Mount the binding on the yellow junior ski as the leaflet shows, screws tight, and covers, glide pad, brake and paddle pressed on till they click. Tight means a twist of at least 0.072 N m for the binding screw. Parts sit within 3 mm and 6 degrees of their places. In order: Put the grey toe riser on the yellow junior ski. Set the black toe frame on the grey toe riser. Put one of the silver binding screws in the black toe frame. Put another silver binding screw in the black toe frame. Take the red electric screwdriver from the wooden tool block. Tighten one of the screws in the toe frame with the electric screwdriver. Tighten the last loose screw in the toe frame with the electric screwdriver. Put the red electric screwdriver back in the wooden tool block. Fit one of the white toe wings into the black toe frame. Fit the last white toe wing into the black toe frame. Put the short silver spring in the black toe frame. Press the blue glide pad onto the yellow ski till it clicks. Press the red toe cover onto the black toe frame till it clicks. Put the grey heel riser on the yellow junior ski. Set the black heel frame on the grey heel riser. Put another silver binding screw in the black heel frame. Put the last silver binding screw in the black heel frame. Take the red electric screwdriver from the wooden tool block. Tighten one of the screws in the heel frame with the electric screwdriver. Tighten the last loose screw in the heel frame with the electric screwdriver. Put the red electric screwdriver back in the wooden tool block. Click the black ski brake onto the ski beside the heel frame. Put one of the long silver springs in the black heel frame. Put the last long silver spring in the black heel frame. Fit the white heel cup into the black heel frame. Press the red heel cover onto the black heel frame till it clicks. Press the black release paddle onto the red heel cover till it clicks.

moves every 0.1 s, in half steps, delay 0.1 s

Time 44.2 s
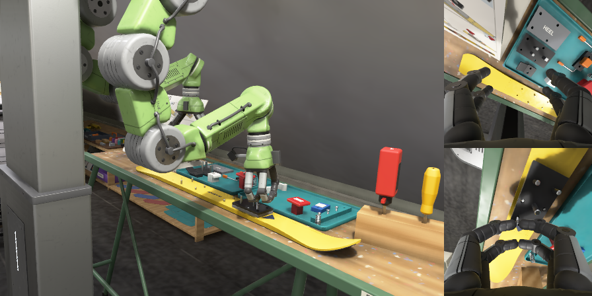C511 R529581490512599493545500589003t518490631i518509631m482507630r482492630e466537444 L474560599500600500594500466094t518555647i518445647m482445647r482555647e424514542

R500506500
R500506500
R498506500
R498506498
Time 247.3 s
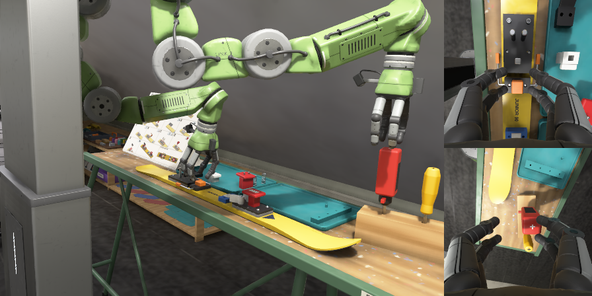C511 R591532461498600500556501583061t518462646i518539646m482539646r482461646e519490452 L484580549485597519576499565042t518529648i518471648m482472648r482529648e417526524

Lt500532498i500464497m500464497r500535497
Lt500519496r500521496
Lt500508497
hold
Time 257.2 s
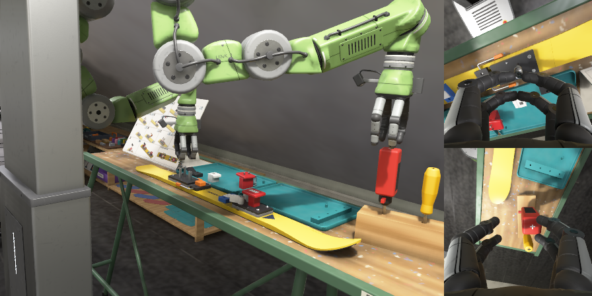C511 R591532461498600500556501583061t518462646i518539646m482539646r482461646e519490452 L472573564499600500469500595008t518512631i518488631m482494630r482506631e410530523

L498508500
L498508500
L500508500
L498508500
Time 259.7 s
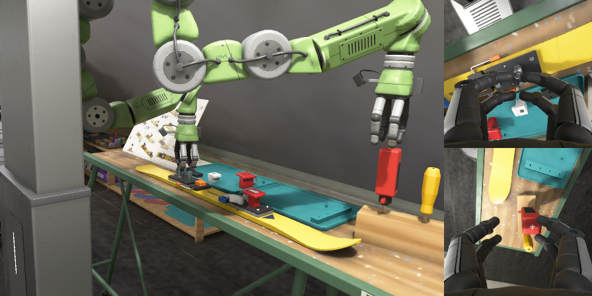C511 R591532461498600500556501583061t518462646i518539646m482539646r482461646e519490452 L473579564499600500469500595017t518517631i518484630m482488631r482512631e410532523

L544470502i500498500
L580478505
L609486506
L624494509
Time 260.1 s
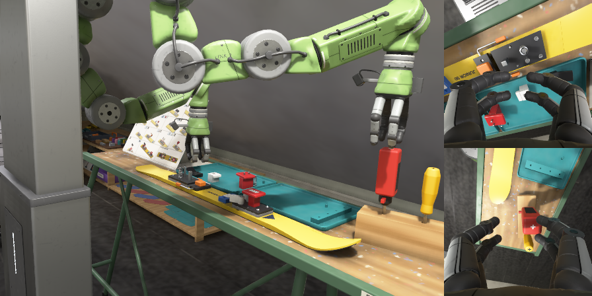C511 R591532461498600500556501583061t518462646i518539646m482539646r482461646e519490452 L485574565499600500469500595023t518520631i518481630m482481631r482520631e418531527

L628498510500500498500
L629498508
L625496507
L617496508
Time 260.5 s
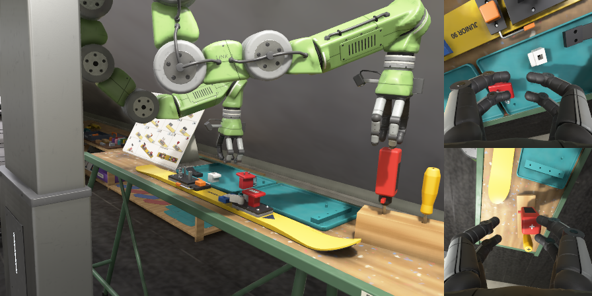C511 R592532461498600500556501583061t518462646i518539646m482539646r482461646e519490452 L512574567498600500469500595023t518520631i518480630m482481631r482520631e440526536

L597496506
L574498506
L552498504
L534498502
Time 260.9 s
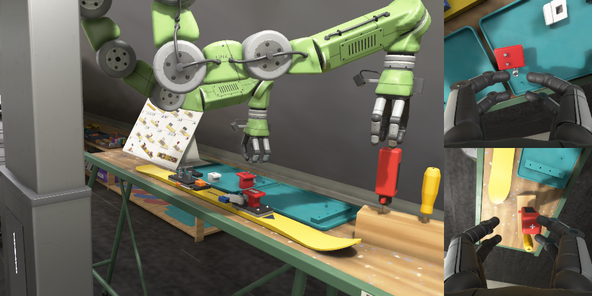C511 R592532461498600500556501583061t518462646i518539646m482539646r482461646e519490452 L531574568498600500469500595023t518520631i518480630m482481631r482520631e458518541

L516498501
hold
hold
hold
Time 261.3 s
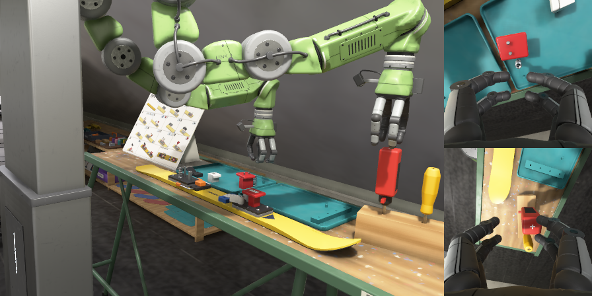C511 R591532461498600500556501583061t518462646i518539646m482539646r482461646e519490452 L535574568499600500469500595023t518520631i518480630m482481631r482520631e463515542

L496516501
L496532499
L496546499
L496548499
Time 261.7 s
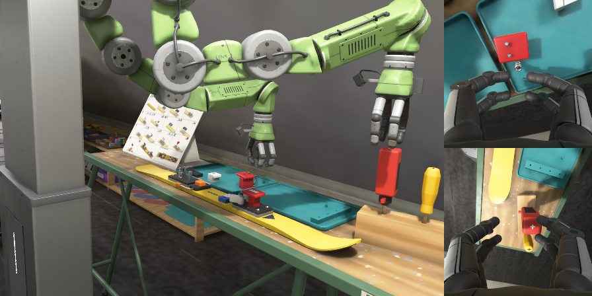C511 R591532461498600500556501583061t518462646i518539646m482539646r482461646e519490452 L535578568499600500469500595023t518520631i518480630m482481631r482520631e462516542

L496542499
L496530499
L498514500
L496504499
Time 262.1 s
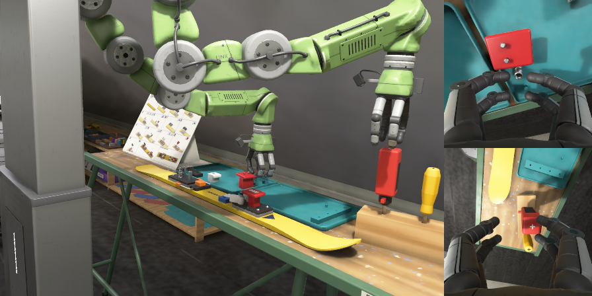C511 R591532461498600500556501583061t518462646i518539646m482539646r482461646e519490452 L535586568499600500469500595023t518520631i518480630m482481631r482520631e462517542

hold
hold
Lt500495500i500503500m500503500r500497500
Lt500493500i500505500m500505500r500494500
Lm500505500
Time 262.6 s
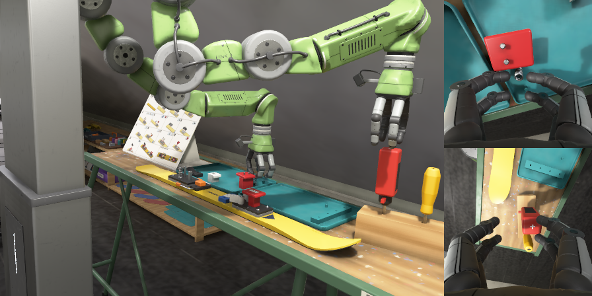C511 R591532461498600500556501583061t518462646i518539646m482539646r482461646e519490452 L535587568500600500469500595022t518519631i518481630m482481631r482519631e462517542

Li500505500m500505500r500494500
Lt500498500i500505500m500505500r500494499
Lt500498500i500505500m500505500r500494499
Lt500502500i500499500m500505500r500494500
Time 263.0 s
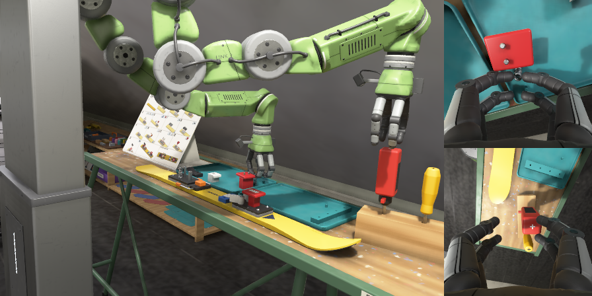C511 R591532461498600500556501583061t518462646i518539646m482539646r482461646e519490452 L535587568500600500469500595011t518513631i518486631m482487631r482512631e462517542

Li500499500m500505500r500495500
Lm500505499r500495500
Lt500498499i500502499m500501499r500499499
Lt500496499i500505498m500503498r500498498
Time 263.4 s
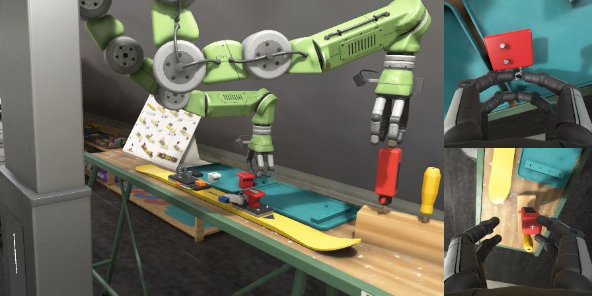C511 R591532461498600500556501583061t518462646i518539646m482539646r482461646e519490452 L535587568500600500469500595012t518515631i518486631m482492631r482506631e462517542

Lt500497500i500502500m500503500r500498500
Lt500499500i500501500m500502500r500498500
Lt500498499i500502499m500503498r500497498
hold
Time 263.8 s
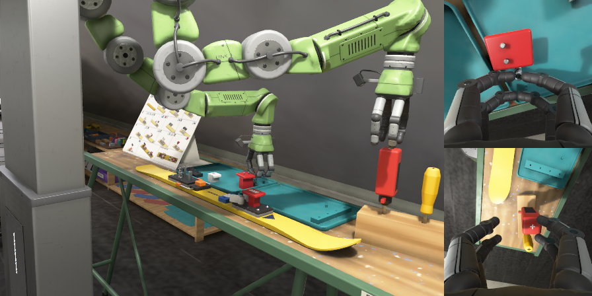C511 R591532461498600500556501583061t518462646i518539646m482539646r482461646e519490452 L535586568500600500469500595008t518512631i518488630m482493631r482506631e462517542

L498494502t500497499i500503499m500504498r500496498
L498488502
L498482502
L496480499i500504498r500496498
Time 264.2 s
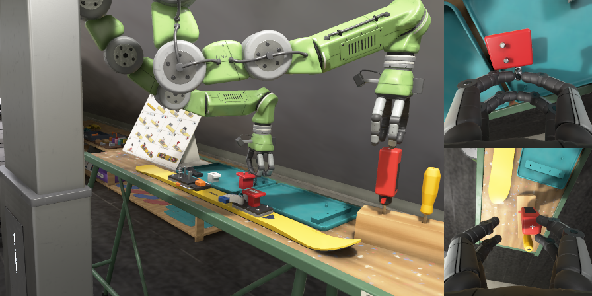C511 R591532461498600500556501583061t518462646i518539646m482539646r482461646e519490452 L535586568500600500469500595008t518512631i518488631m482493631r482506631e462517542

L496474499
L496468499
L492454500
L480440500500496500500
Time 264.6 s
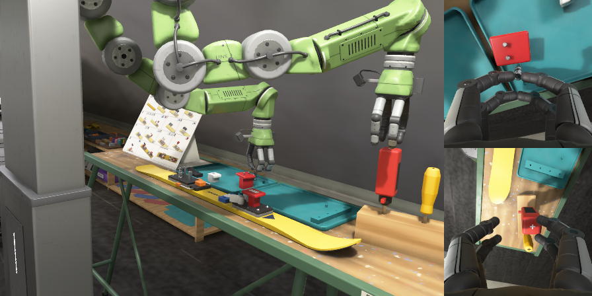C511 R591532461498600500556501583061t518462646i518539646m482539646r482461646e519490452 L535581568500600500469500595008t518512631i518488631m482493631r482506631e462517541

L441448501500486500500
L400466502500476502500
L376486501500470502500
L372494500500468502500
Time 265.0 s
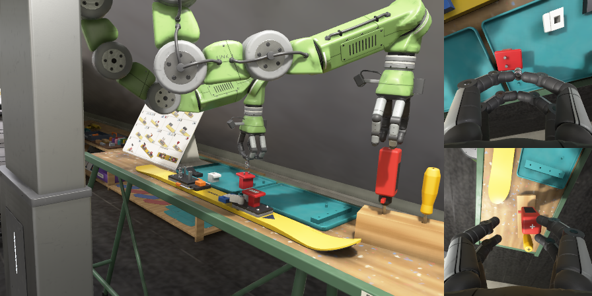C511 R592532461497600500556501583061t518462646i518539646m482539646r482461646e519490452 L524571568501600500461500592008t518512631i518488631m482493631r482506631e452521540

L372500500500468502500
L374502501499468504500
L380504500499470504500
L390502502499472504500
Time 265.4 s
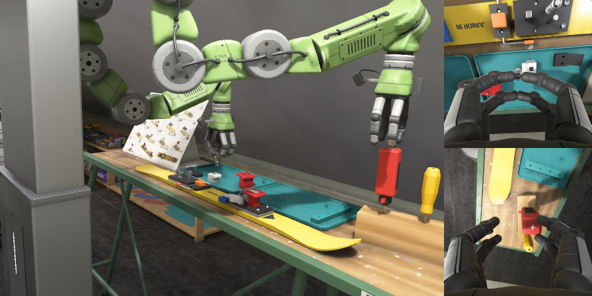C511 R591531461497600500556501583061t518462646i518539646m482539646r482461646e519490452 L498570568501600501441500581008t518512631i518488631m482493631r482506631e431529534

L408502501500478502500
L429502501500484502500
L447502500500488502500
L461500501500490502500
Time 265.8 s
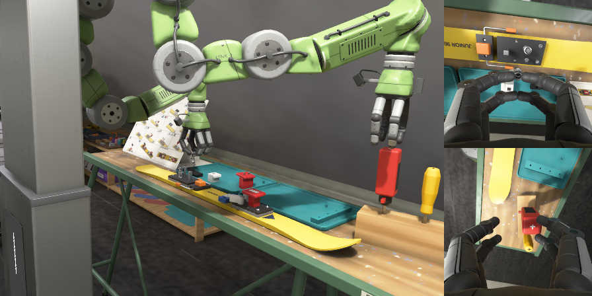C511 R591532461497600500556501583061t518462646i518539646m482539646r482461646e519490452 L479570568501600501429500570008t518512631i518488631m482493631r482506631e417531528

L478500500
L492500500500498502500
hold
L498500500
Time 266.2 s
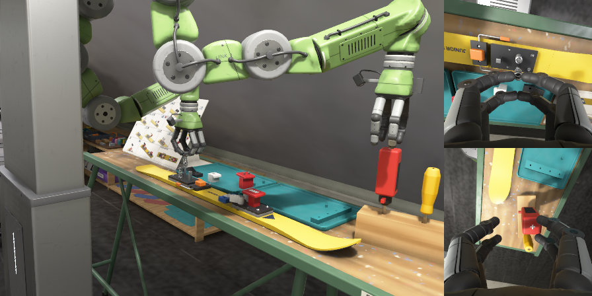C511 R591532461498600500556501583061t518462646i518539646m482539646r482461646e519490452 L474570568500600501426500567008t518512631i518488631m482493631r482506631e414531526

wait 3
L498500500
hold
L498500500
hold
